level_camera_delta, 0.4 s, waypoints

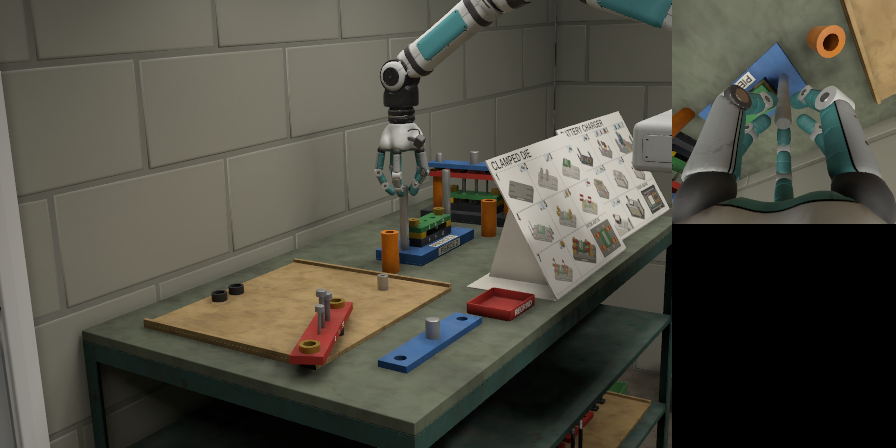R 136 376 1875, 0 100 0, -81 1 58, 34, tips 0 -25 147, 24 -8 146, 15 20 146, -15 20 147, -24 -8 146. Base. Camera 544, -1 23 97, 100 4 0

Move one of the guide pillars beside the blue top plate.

R500499500500500500484t500509500i493502500m495493500r505493500l508503500 B500500500
